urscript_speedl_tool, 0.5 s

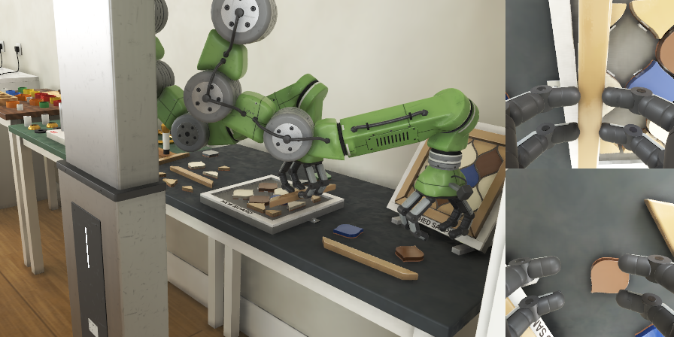R 378 403 900, 0 100 1, -98 0 -19, 47, tips 18 -31 131, 18 32 131, -18 32 131, -18 -31 131. L 133 407 1130, 0 100 0, -63 0 78, 17, tips 19 17 129, 18 -16 130, -18 -16 130, -18 16 130. Base. Camera 463, 1 29 96, 100 -3 0

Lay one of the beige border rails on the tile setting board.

speedl(in_tool([0.000, 0.000, 0.000, 0.00, 0.00, 0.00]), a=5) # right
rq_move(159) # right
set_thumb([0.000, 0.000, 0.000]) # right
set_index([0.000, 0.000, 0.000]) # right
set_middle([0.000, 0.000, 0.000]) # right
set_ring([0.000, 0.000, 0.000]) # right
speedl(in_tool([0.004, -0.007, 0.004, 0.01, 0.00, -0.10]), a=5) # left
rq_move(250) # left
set_thumb([0.000, 0.000, 0.000]) # left
set_index([0.000, 0.000, 0.000]) # left
set_middle([0.000, 0.000, 0.000]) # left
set_ring([0.000, 0.000, 0.000]) # left
set_base([0.000, 0.000, 0.000])
